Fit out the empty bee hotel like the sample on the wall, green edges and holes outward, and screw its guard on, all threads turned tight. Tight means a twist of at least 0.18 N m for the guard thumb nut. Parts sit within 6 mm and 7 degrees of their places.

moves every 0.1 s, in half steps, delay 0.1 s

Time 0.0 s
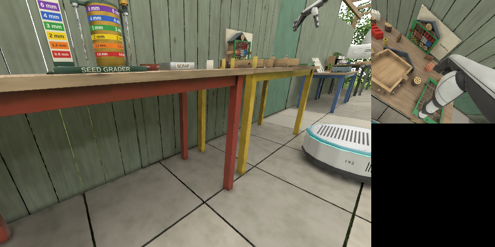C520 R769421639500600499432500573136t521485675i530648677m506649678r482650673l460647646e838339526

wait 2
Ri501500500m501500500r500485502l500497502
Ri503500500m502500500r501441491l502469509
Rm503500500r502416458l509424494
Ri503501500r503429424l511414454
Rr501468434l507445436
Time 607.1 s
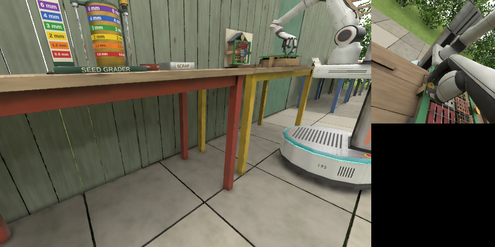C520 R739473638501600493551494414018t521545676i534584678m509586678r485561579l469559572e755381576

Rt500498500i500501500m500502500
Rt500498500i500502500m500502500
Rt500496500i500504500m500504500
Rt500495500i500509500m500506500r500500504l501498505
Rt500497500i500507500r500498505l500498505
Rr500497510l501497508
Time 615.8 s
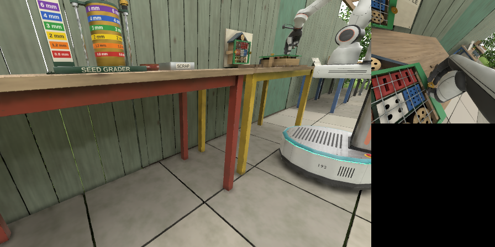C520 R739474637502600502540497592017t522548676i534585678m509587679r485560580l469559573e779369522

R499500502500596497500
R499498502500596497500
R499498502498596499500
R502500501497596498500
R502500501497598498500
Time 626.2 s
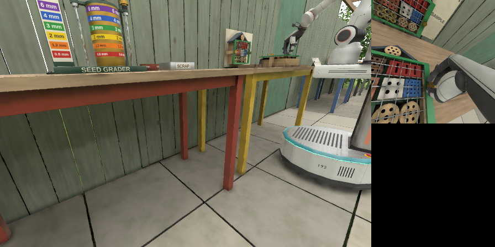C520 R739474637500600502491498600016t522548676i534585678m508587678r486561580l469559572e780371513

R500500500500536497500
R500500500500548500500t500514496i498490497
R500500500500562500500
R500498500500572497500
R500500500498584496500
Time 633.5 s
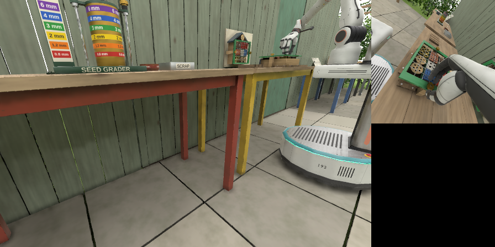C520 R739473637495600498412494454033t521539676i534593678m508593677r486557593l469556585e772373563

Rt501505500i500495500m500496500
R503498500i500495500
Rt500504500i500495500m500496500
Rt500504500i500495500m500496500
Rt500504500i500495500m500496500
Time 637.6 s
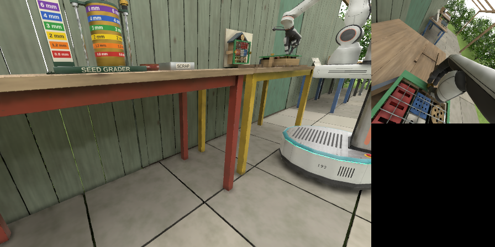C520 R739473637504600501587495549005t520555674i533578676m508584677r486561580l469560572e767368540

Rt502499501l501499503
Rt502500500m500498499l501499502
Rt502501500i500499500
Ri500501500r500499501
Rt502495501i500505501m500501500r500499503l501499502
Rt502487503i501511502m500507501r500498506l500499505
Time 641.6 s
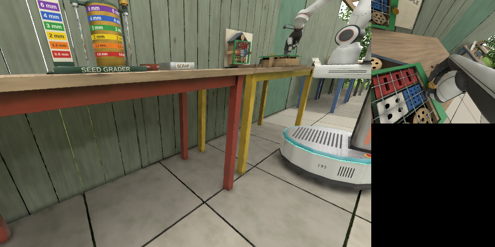C520 R739475637500600502532498595021t522546677i534587678m508588678r486557594l469555584e780369520

Rt500502500i500499500m500499500
Rt501512497i499497499m500495498r500501498l501500498
Rt501517495i499494497m500492497r500500496l501501496
R500500500500524500500r500500496
R499500502500556500500t501516495i499493498m500493497r500500496l501501496
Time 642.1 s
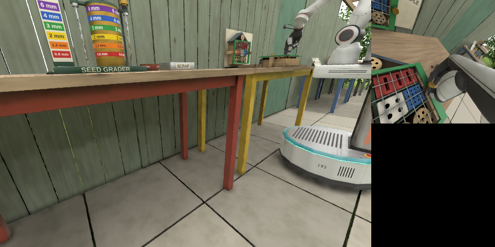C520 R740475637500600502534498594017t522547676i534585678m509586678r486557591l470556581e780369520

R499500502498576499500t502518495i498492498m500491497r500500496l501501497
R500500503498588499500t504520494m499490496r500500496l501501497
R500500503498594499500t505523493i498491497m499488495r500501496l500501497
R500500503498594499500t507523493r499501496l500501497
R502500501498592499500r499501496l500501497
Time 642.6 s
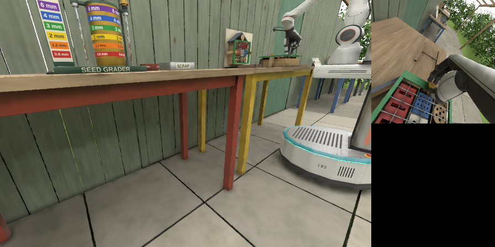C520 R739475637501600502589498545016t517548676i534584678m509587678r486558585l470558576e769368538

R503500500497584498500t510523492m500487494r499501496l500501497
R504502498497556498500
R502502497497524500500
R503500495t511522493m499485494r500502499l500501499
hold
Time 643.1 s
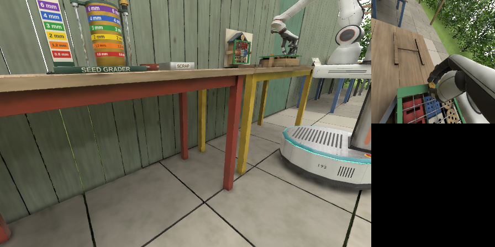C520 R739475638503600500600497496016t516549676i534583677m510589678r486558581l469559573e757372555

Rt511520494i498494498m498487495
Rt505509498i499497499m499494498r499500500
Rt499500500i500499500m501500500r500499500l500499501
Rt500499500i500501500m501501500
Rt500499500i500502500m500502500
Rt501498500i500502500m500502500l501500500
Rt501497500i500504500m500504500
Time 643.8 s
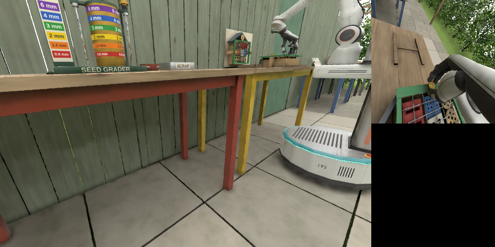C520 R739475637503600500600497496020t516546676i534585678m510590679r486559580l468559573e757372555

Rt503493500i500508500m500504500r500499506l501498505
Rt504495500i499509500m499502499r500499505l500499505
Ri499505500r500499510l501496506
Rt502499500r500499507l501497505
Rr500499506l501498504
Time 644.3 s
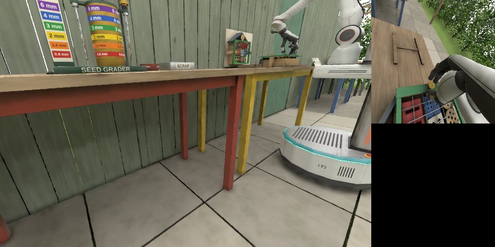C520 R739475637503600499600497496033t520540676i534594678m509594678r486558587l469557578e757372555

Rr500500503l501501504
Rr500500502l501500502
Rl500500502
Rt501500500l500500501
R501498498500478500500
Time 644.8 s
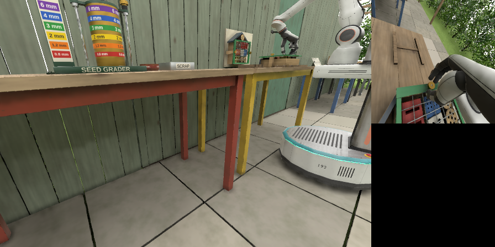C520 R739475637503600499600497496033t521540676i533594678m509594678r486557593l470555584e757372555

R501496498500448500500
R501494496500424500500
R502494494500410500500
R503496495502404501500
R503496495502404501500
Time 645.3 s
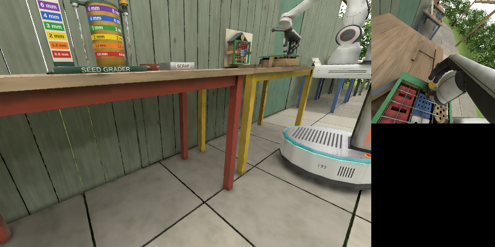C520 R739474637503600500589498546033t521539676i533594678m509594678r486557593l470555584e766368542

R503498495502410501500
R502500497502422501500
R501500498504446501500
hold
R501498498502496501500
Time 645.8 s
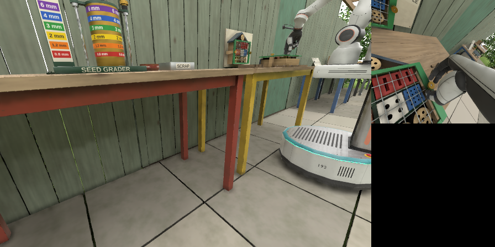C520 R740475637501600503532497595033t521539676i533594678m509594678r486557593l470555584e780369521

hold
hold
Ri500501500m500499500
R502500501t500504500i500497500m500496500
hold
Rm500495500
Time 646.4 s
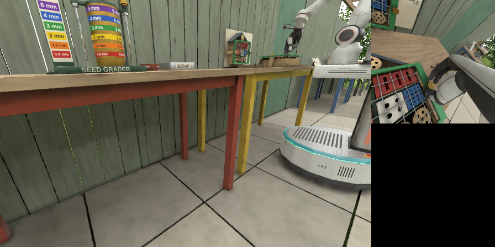C520 R740475637501600503532497595029t521541676i533593678m509591678r486557593l470555584e780369520

R500500500t500503500i500497500m500495500
Rt500503500i500497500
Ri500497500m500495500
R500500500t500503500i500497500m500501500
Rt500498500i500497500
Ri500496500
Rt500501500i500501500m500499500
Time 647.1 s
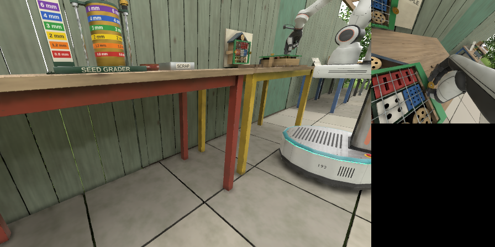C520 R740475637501600503532497595021t522544676i533587678m509588678r486557593l470555584e780369520

Rt501510498i500497499m500495498r500501498l501501498
Rt501518495i499494497m499491496r500500496l501501496
Rt501520494i499491497m499490496r500500496
Rr500500496l501501496
R500498503500524500500r500500496l501501497
R500498503500556500500t502519494r500500496l501501497
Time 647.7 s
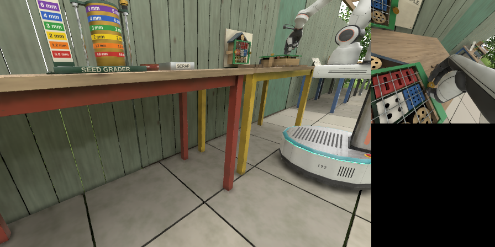C520 R740475637501600503532497595017t521548676i534586677m508586677r486557589l470556580e780369520

R499500504500578500500t503520494i498492498m500490496r499501496l500501497
R499500504498588499500t505521493r499501496l500500497
R500500503498592499500t508522493r500501496l500501497
R500500503498594499500t510522493m500489495r500501496l500501497
R502500504497590498500t511521493
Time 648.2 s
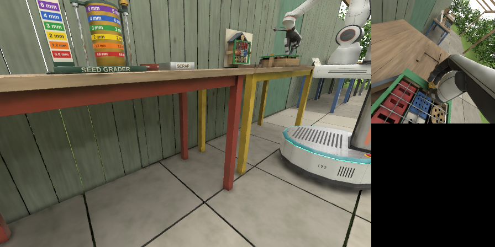C520 R739475637502600502585498552016t516548676i534584677m509586678r486558583l470558575e768368539

R502500504497584498500i498492497r499502498l500501498
R502500501498558499500t514521493
R500500503500526500500
Rt512521493r500502499
R503500500
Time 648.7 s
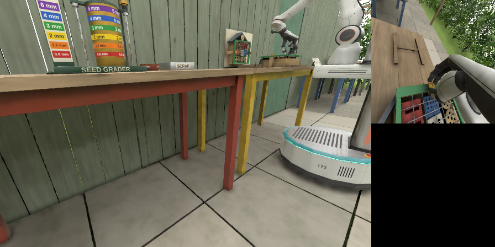C520 R739475637503600499600497496016t517548675i534584677m510587678r486560580l469559572e757372555

Rt511519494i498493497
Rt505509498i499497499m499495498r499500500
Rt499500500i500501500m500501500r500499500
Rt500499500
Rt500499500i500502500m500502500
Rt501499500i500502500m500502500
Rt501497500i500504500m500504500
Rt503494500i500506501m500504500r500500505l501498505
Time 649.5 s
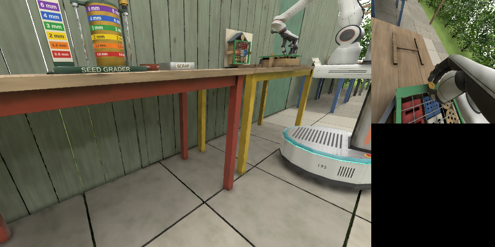C520 R739475637503600499600497496021t516545676i534586677m509589678r486560579l469559572e757372555

Rt504494500r500498505l500498504
Rt504497501i500504501r500498510l501497508
Rl500499505
Rr500499506l500500505
Rl500500502
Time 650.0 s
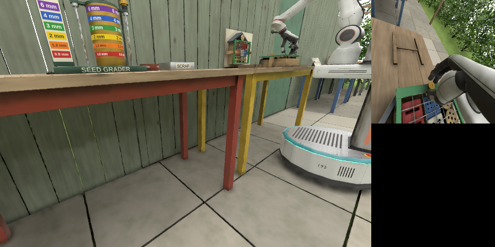C520 R739475637503600499600497496033t521539677i534593678m509593678r486558590l469556580e757372555

Rr500500503l501500502
Rl501500502
Rr500500502l501500502
R500492500l500499502
R501482498
R501484498
hold
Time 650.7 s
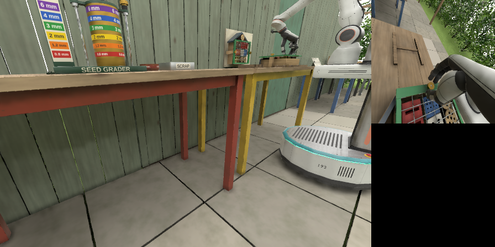C520 R739473637503600499600497496032t521539677i534593678m509593678r486557594l469556584e758372555

R502498501l501500500
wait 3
Ri500502500
Rt500492502i499512503m499493495
Rt500474503i497527503m498475475
Rt500456501i493539501m498469450
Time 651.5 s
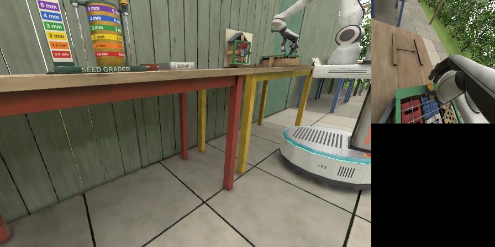C520 R739472637503600499600497496035t521538677i534597679m509592677r486557594l470555585e758372555

Rt501456497i491537497m500480445
Rt500470495i492525495m501494462
Ri494514496m502498482
Rm501498491
Ri499503499m500500493
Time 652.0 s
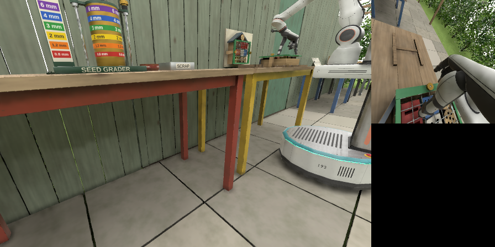C520 R739472637503600499600497496096t521486676i523645677m508562613r486557594l470555585e758372555

hold
hold
hold
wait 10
R497498498t501502501i499500500
R479488502499492502500t501512502i500494501
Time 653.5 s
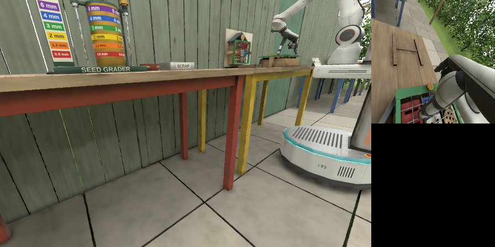C520 R739472637503600499600497496097t521485675i522645677m508562606r486557594l470555585e758372555

R457478506499484502500t500517501i500489500
R433480509500476500500i500488500
R414488510500468503500t500509499i500490499
R406494512500464503500t500510500i500489500
R408496513500464503500t500514500i500487500
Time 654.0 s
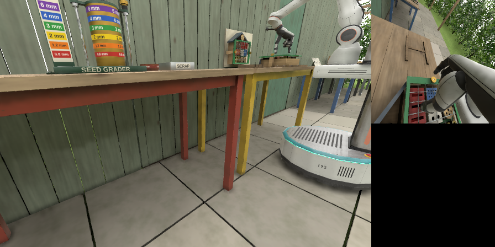C520 R725469639503600499599497514072t521502676i521630678m508562606r486557594l470555585e754373555

R408500513499466504500t500514500i500487500
R410504513499468504500t500511500i500488500
R415508513501468506500t500502500i500496500m500500499
R421514511501468506500t501511499i501488499m500500496r500500497l500500498
R438522508499476504500t500502500i500498500m501500500r499500500l500500501
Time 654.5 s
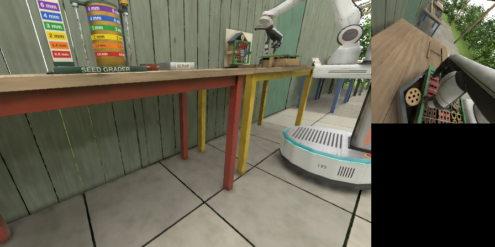C520 R700469643502600499590499543046t521519676i521612678m508562606r486557594l470555585e745376558

R459528506500484503500t500502500i500497500m500500501l500500501
R482518505i499504501m500500502r500500502l500500501
R497504500
hold
hold
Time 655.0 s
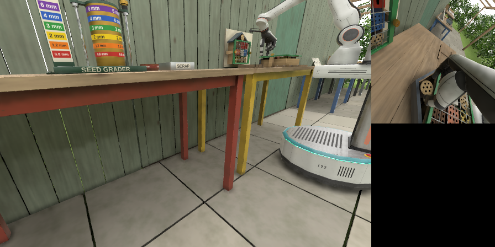C520 R690474645501600499584500555042t522522676i521610678m509562605r486557594l470555585e740378560

R503500500
hold
hold
R504498501
hold
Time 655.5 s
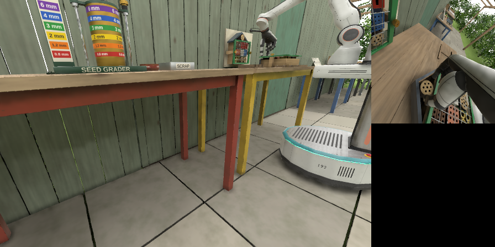C520 R690474645500600499584501555043t522522676i521611678m509562605r486557594l470555585e741378560

hold
R502498497
hold
R501508498500498500500
R500524500499496502500
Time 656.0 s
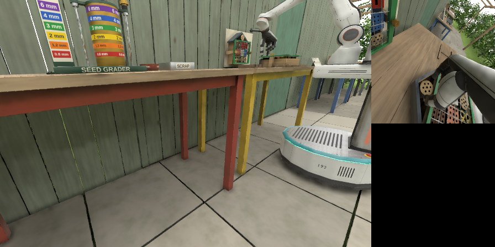C520 R690474645500600499583501555043t522522676i521611678m509562605r486557594l470555585e741378560

R500534500
R500532500
R501522498
hold
R503504500
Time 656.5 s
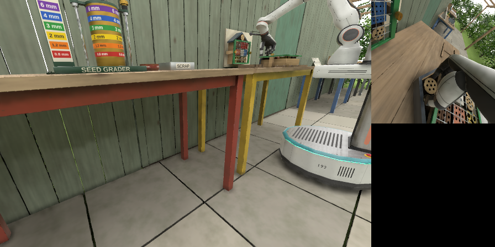C520 R690481645499600498583502556042t522522676i521611678m509562605r486557594l470555585e740379561

R503504500
Rt499500501
Rt500506501i500494500
R503504500501500498500t500506500
Rt500506500i500494500
Rt500507500i500493500
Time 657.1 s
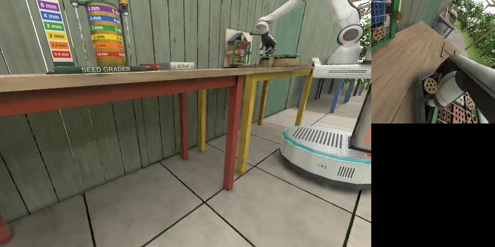C520 R690481645498600498583502556039t521523677i521606678m509562605r486557594l470555585e740379561

Rt500506500i500498500
Rt500507499
R504506498t500507499i500500499
Rt500507499
Rt500506500
hold
Rt500505500
Rt500506500i499500500
